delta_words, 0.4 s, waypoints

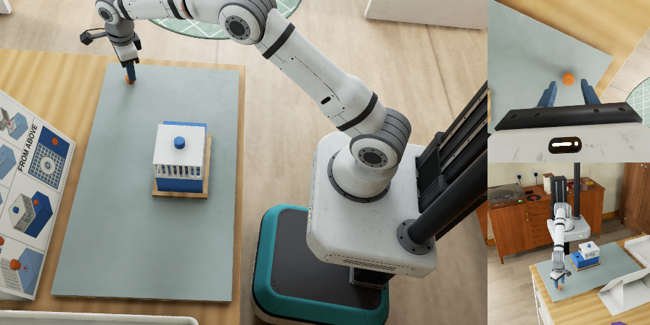R -261 946 876, 0 100 1, -45 -1 90, 47. Base. Camera 1816, 6 85 52, 100 -7 0

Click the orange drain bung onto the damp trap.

R down 23 near 1 tipaway 0 close 40 B501500500
